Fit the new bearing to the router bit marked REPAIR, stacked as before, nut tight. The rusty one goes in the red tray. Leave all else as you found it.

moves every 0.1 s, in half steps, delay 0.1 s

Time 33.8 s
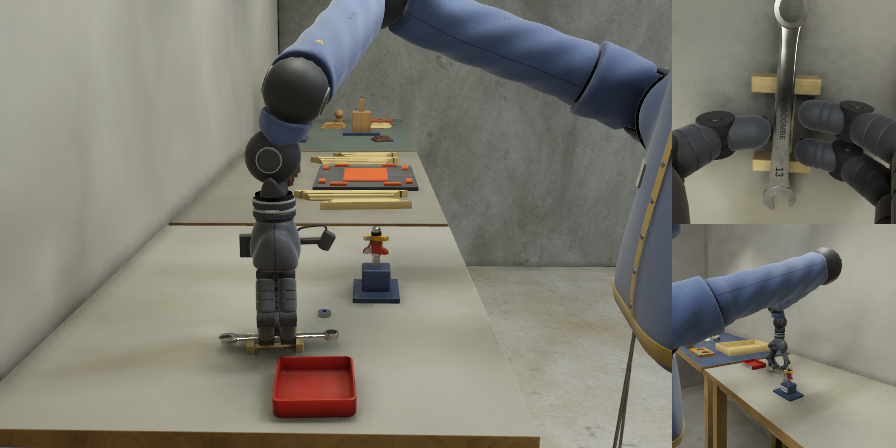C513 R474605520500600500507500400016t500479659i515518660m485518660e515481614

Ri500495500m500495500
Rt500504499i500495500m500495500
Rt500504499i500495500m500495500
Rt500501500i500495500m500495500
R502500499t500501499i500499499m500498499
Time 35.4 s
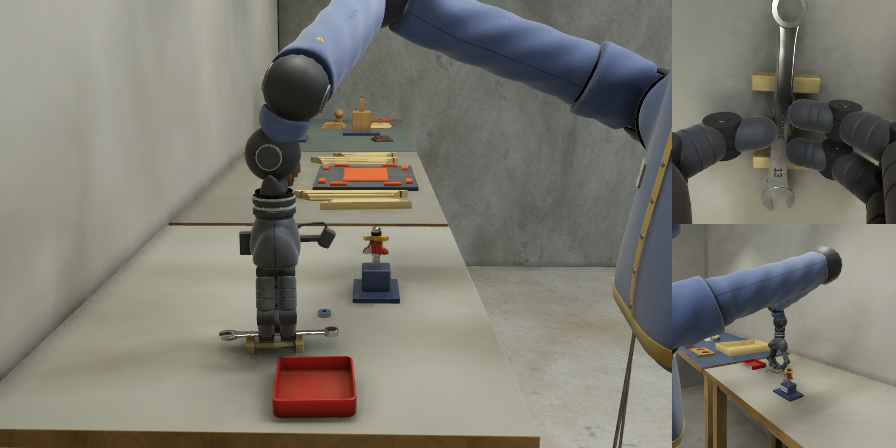C513 R474603520500600500507500400006t500483659i515512660m485512660e515480614

R502492496
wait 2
R502498499
hold
Rm500498499
R502496499i500498499
R502494499t500503498i500497499m500497499
hold
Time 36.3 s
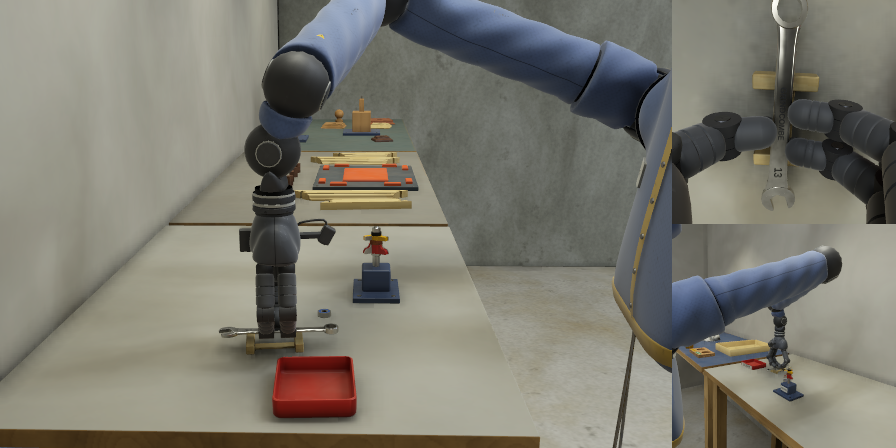C513 R474603520500600500507500400006t500483659i515512660m485512660e515479614

R502494496
hold
hold
R502498499
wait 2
R501496497t500504498
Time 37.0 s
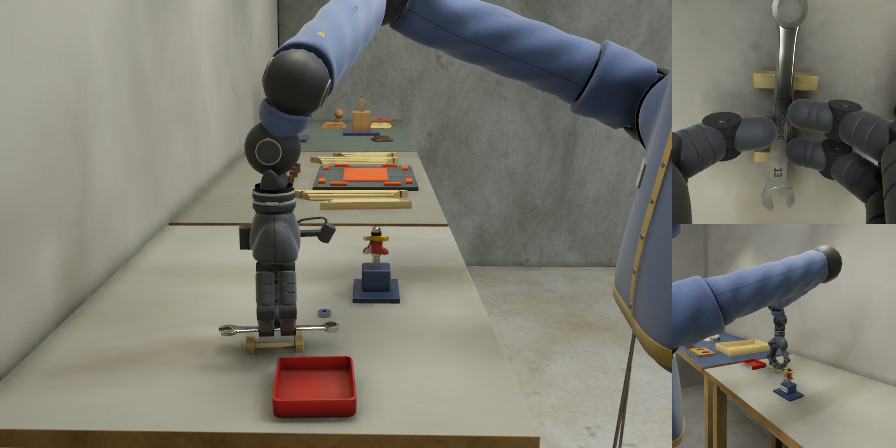C513 R474602520500600500507500400006t500483659i515512660m485512660e515479614

R501494497m500496498
hold
R502494499i500496498
hold
hold
hold
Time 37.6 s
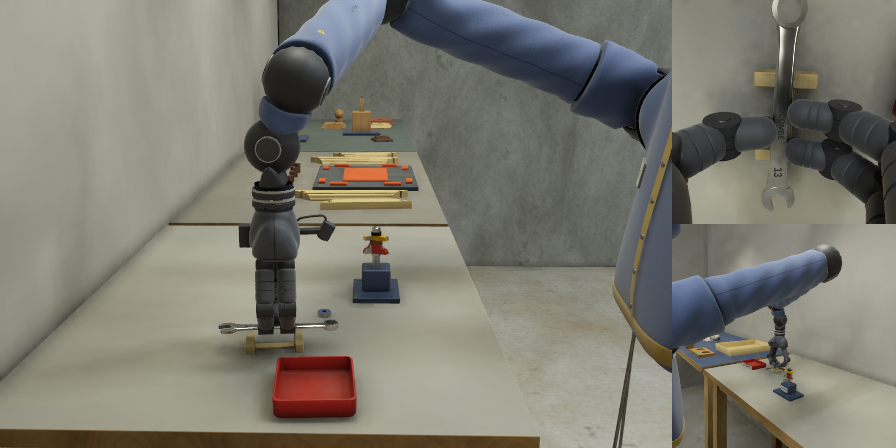C513 R474601520500600500507500400006t500483659i515512660m485512660e516479614

R503496498t500505498
R503494498
hold
R501494497t500505497
hold
hold
